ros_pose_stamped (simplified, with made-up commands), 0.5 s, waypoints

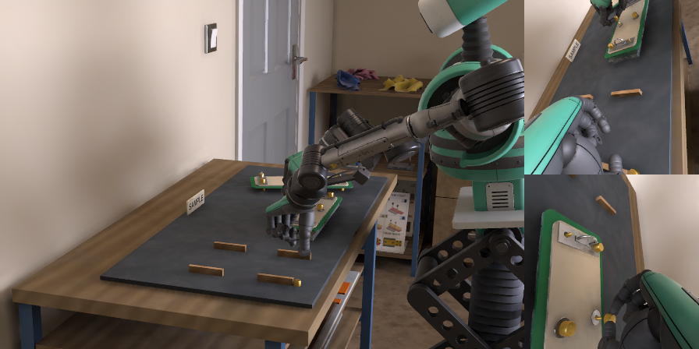R 440 -1 61, 35 -30 -88, 65 76 0, 2, tips 18 33 106, 19 57 108, 7 44 67, -9 41 60, -21 41 54. L 345 357 66, 1 0 -100, -60 80 -1, 17, tips 17 -24 107, 17 -70 107, 6 -44 74, -10 -40 66, -22 -39 60. Base. Camera -4 1742 600, 28 -92 -26, -96 -29 1
right_pose: {position: {x: 0.4402, y: -0.0008, z: 0.0613}, orientation: {x: 0.335, y: 0.911, z: -0.084, w: 0.225}}
right_gripper: {position: 0.0021}
right_thumb: {thumb_x: 0.0182, thumb_y: 0.0333, thumb_z: 0.1060}
right_index: {index_x: 0.0187, index_y: 0.0572, index_z: 0.1081}
right_middle: {middle_x: 0.0068, middle_y: 0.0437, middle_z: 0.0668}
right_ring: {ring_x: -0.0095, ring_y: 0.0410, ring_z: 0.0599}
right_little: {little_x: -0.0212, little_y: 0.0408, little_z: 0.0540}
left_pose: {position: {x: 0.3452, y: 0.3575, z: 0.0665}, orientation: {x: -0.315, y: 0.949, z: -0.003, w: 0.003}}
left_gripper: {position: 0.0173}
left_thumb: {thumb_x: 0.0166, thumb_y: -0.0245, thumb_z: 0.1065}
left_index: {index_x: 0.0169, index_y: -0.0698, index_z: 0.1075}
left_middle: {middle_x: 0.0063, middle_y: -0.0438, middle_z: 0.0742}
left_ring: {ring_x: -0.0099, ring_y: -0.0398, ring_z: 0.0659}
left_little: {little_x: -0.0216, little_y: -0.0389, little_z: 0.0598}
base: {forward: 0.0000, left: 0.0000, turn_left: 0.000}

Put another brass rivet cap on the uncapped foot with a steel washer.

right_pose: {position: {x: 0.4404, y: -0.0007, z: 0.0620}, orientation: {x: 0.334, y: 0.911, z: -0.084, w: 0.226}}
right_gripper: {position: 0.0000}
right_thumb: {thumb_x: 0.0175, thumb_y: 0.0349, thumb_z: 0.1050}
right_index: {index_x: 0.0190, index_y: 0.0531, index_z: 0.1058}
right_middle: {middle_x: 0.0067, middle_y: 0.0437, middle_z: 0.0667}
right_ring: {ring_x: -0.0096, ring_y: 0.0406, ring_z: 0.0599}
right_little: {little_x: -0.0209, little_y: 0.0409, little_z: 0.0541}
left_pose: {position: {x: 0.3375, y: 0.3841, z: 0.0371}, orientation: {x: -0.342, y: 0.940, z: 0.000, w: 0.003}}
left_gripper: {position: 0.0175}
left_thumb: {thumb_x: 0.0166, thumb_y: -0.0240, thumb_z: 0.1070}
left_index: {index_x: 0.0168, index_y: -0.0697, index_z: 0.1078}
left_middle: {middle_x: 0.0063, middle_y: -0.0438, middle_z: 0.0743}
left_ring: {ring_x: -0.0099, ring_y: -0.0397, ring_z: 0.0658}
left_little: {little_x: -0.0214, little_y: -0.0389, little_z: 0.0598}
base: {forward: 0.0001, left: 0.0001, turn_left: 0.000}
